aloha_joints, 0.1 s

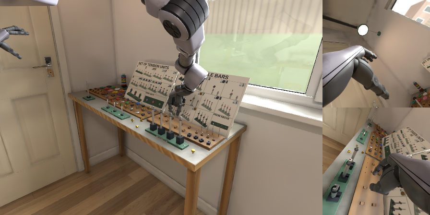R joints -30 56 95 93 -35 -60, 300 -476 103, 2 4 -100, 78 62 4, 14, tips 15 26 124, 22 66 125, 5 43 74, -11 40 66, -27 37 60. L joints -58 15 135 1 28 -1, 289 257 393, 92 -15 -37, -34 20 -92, 96, tips 15 12 123, 26 -105 124, 5 -106 125, -16 -106 122, -40 -102 103. Torso joints 716. Base. Camera -524 -527 434, 93 13 -35, 15 -99 1
[-1.004, 0.257, 2.356, 0.012, 0.496, -0.012, 1.00, 0.015, 0.012, 0.123, 0.026, -0.105, 0.124, 0.005, -0.106, 0.125, -0.016, -0.106, 0.122, -0.040, -0.102, 0.103, -0.526, 0.974, 1.659, 1.615, -0.617, -1.056, 0.14, 0.015, 0.026, 0.124, 0.022, 0.066, 0.125, 0.005, 0.043, 0.074, -0.011, 0.040, 0.066, -0.027, 0.037, 0.060, 0.716, 0.000, 0.000, 0.000]

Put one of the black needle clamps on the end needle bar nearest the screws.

[-1.005, 0.258, 2.356, 0.014, 0.496, -0.014, 1.00, 0.015, 0.012, 0.123, 0.026, -0.105, 0.124, 0.005, -0.106, 0.125, -0.016, -0.106, 0.122, -0.040, -0.102, 0.103, -0.576, 0.990, 1.676, 1.405, -0.446, -0.660, 0.15, 0.015, 0.026, 0.124, 0.022, 0.067, 0.125, 0.005, 0.043, 0.074, -0.011, 0.040, 0.066, -0.027, 0.037, 0.059, 0.716, 0.000, 0.000, 0.000]
